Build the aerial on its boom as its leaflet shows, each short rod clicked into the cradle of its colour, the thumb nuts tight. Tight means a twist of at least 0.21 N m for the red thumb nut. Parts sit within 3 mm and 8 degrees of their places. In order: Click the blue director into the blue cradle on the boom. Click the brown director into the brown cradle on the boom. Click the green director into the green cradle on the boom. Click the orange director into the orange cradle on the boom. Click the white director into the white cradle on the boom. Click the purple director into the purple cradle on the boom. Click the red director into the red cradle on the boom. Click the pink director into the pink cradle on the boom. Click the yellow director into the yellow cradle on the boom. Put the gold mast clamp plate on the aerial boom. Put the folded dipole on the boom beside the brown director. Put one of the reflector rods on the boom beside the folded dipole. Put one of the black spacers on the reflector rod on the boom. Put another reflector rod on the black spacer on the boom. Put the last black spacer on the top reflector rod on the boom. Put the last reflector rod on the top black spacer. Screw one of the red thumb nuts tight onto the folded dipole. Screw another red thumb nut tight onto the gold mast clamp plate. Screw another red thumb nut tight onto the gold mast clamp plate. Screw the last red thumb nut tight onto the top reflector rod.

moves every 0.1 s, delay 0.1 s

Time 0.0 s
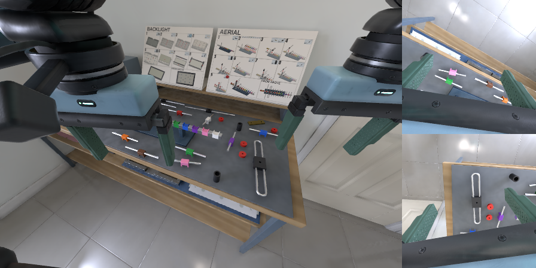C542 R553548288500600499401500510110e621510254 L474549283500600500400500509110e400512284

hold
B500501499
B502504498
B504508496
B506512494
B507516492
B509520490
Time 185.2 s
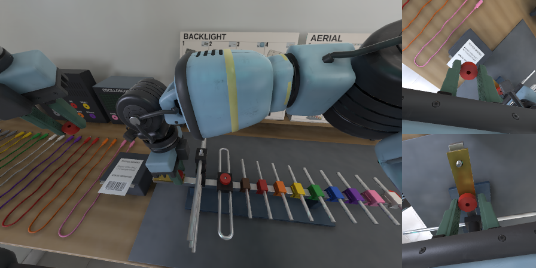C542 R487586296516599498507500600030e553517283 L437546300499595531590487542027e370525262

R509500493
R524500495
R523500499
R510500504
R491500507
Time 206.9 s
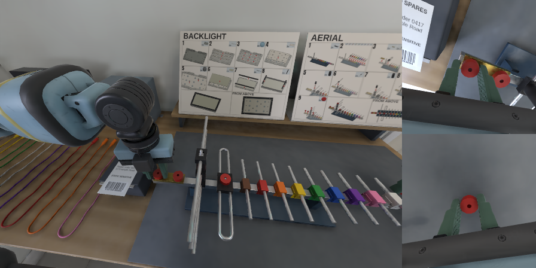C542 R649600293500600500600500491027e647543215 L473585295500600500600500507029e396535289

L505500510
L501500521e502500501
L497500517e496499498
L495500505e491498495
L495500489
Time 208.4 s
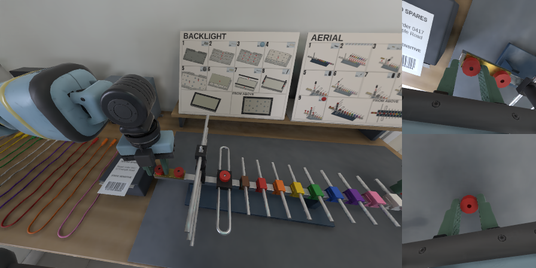C542 R649599293500600500600500491027e647543215 L472585299501600500600499509033e396535289

L501500494500495501500
L501500494500495501500
L501500495500494500500
L501500497500490500500
L501500499500487500467
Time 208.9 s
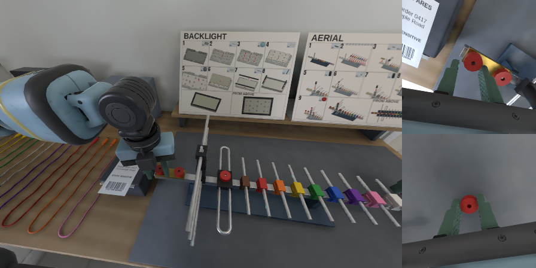C542 R649599293500600500600500491027e647543215 L473585297500600500598500518032e397535290

L501500500500491500500
Le499495499
hold
L496500500500501500500
L496500500500505501500
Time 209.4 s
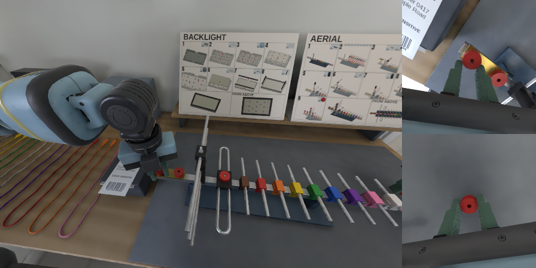C542 R649600293500600500600500491027e646543215 L474586297501600500595499530022e397534290

L496500501500511501500
L495500506501514501500
L498500508501514500500
L498500507502509500500
hold
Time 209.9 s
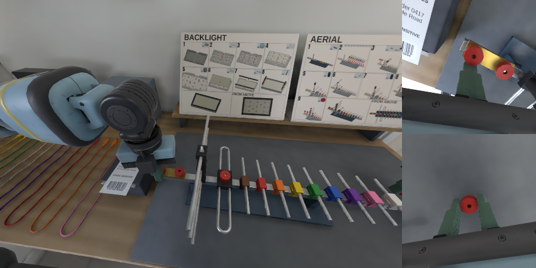C542 R649600293500600500600500491027e647543216 L473586296500600498600500509000e397535290

hold
L500501501500500500500
hold
hold
hold
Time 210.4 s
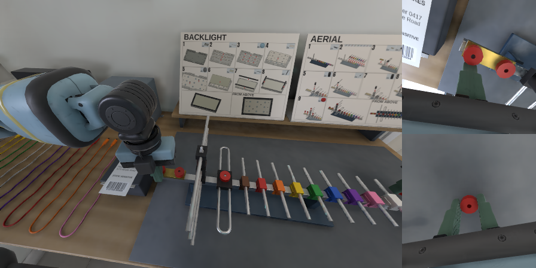C542 R649600293500600500600500491027e647543215 L474586295500600497600500507000e397535290

hold
L500490502
L500481502500500500540
L500479502
L500483500
